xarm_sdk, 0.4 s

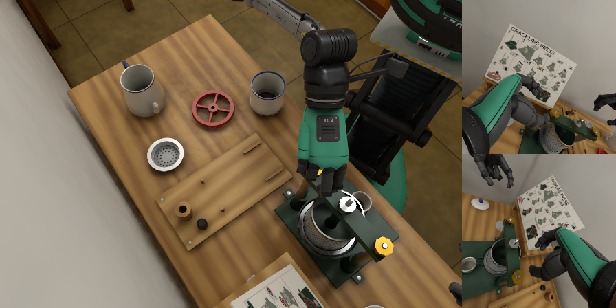R 511 -53 327, 5 6 -100, 82 57 8, 43, tips 15 18 124, 23 75 126, 7 76 125, -10 40 66, -22 40 59. L 528 209 322, 15 -89 -42, -99 -17 0, 53, tips 14 -13 125, 23 -80 126, 6 -81 126, -10 -40 66, -21 -39 60. Base. Camera 791 -35 917, -33 -27 -91, -58 81 -3
right.set_servo_cartesian([511.2, -52.6, 326.7, 175.3, -1.3, 125.0])
right.set_gripper_position(379)
right.move_thumb(15.0, 17.8, 124.3)
right.move_index(23.4, 75.4, 125.7)
right.move_middle(6.6, 75.8, 124.9)
right.move_ring(-9.9, 40.3, 65.8)
right.move_little(-21.8, 39.6, 59.1)
left.set_servo_cartesian([528.3, 208.9, 321.6, 179.9, -64.9, -80.3])
left.set_gripper_position(465)
left.move_thumb(14.4, -12.8, 124.6)
left.move_index(23.5, -80.2, 125.9)
left.move_middle(6.4, -80.6, 125.7)
left.move_ring(-9.8, -40.4, 66.2)
left.move_little(-21.0, -38.7, 59.7)
base.move(0.0, 0.0, 0.0)

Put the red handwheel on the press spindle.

right.set_servo_cartesian([489.1, -150.2, 287.1, 171.8, -5.0, 92.6])
right.set_gripper_position(380)
right.move_thumb(15.2, 17.8, 124.3)
right.move_index(23.9, 75.4, 125.2)
right.move_middle(6.6, 75.5, 124.9)
right.move_ring(-10.0, 40.4, 65.5)
right.move_little(-21.6, 39.6, 59.1)
left.set_servo_cartesian([528.3, 209.4, 321.8, 179.9, -64.9, -80.3])
